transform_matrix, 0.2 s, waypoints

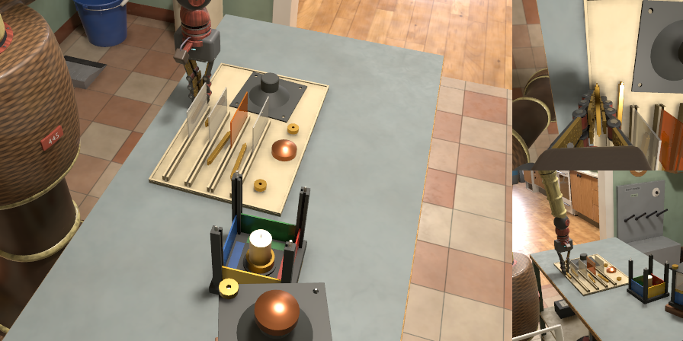R 381 307 32, 1 0 -100, 98 18 1, 8. Base. Camera 977 -569 881, -31 62 -72, 88 47 2
matrix: -0.175 0.984 0.008 0.381 0.985 0.175 0.003 0.307 0.002 0.008 -1.000 0.032; gripper: 0.008
base: 0.000 0.000 0.000

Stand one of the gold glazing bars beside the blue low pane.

matrix: -0.186 0.982 0.007 0.382 0.982 0.186 0.004 0.307 0.003 0.008 -1.000 0.037; gripper: 0.000
base: 0.001 0.000 0.000
